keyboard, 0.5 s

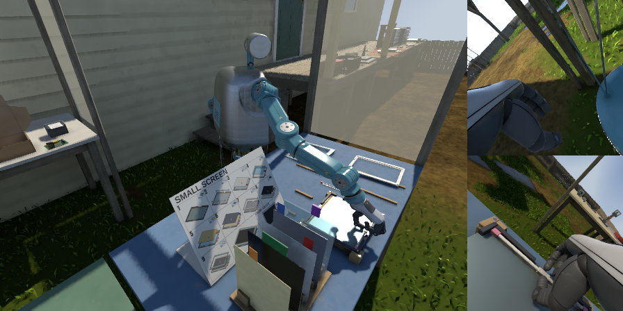R 443 670 582, 0 100 0, 72 0 -70, 5, tips 18 33 106, 18 61 108, 6 43 72. L 45 986 1636, 0 100 0, -100 0 -6, 40, tips 15 -19 125, 21 -75 125, 4 -75 126. Base. Camera 1552, -2 50 87, 100 4 0

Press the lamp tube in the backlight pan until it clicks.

R> r10 x4 thumb 0 6 0 index 1 -8 0 middle 0 1 2
